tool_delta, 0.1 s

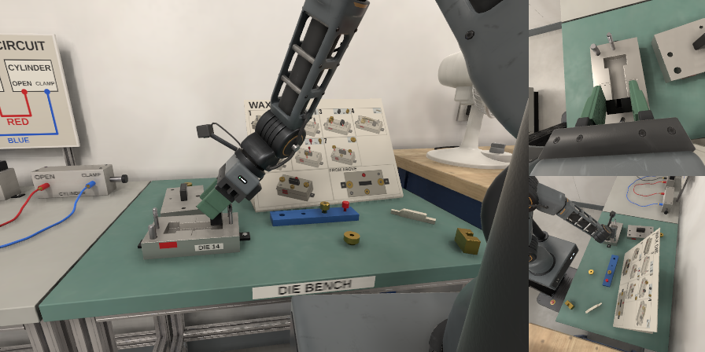R -105 196 456, -71 69 -9, -13 1 99, 38. Base. Camera 276, 0 30 95, 100 1 0

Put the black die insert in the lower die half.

R498500502500499500462 B500500500
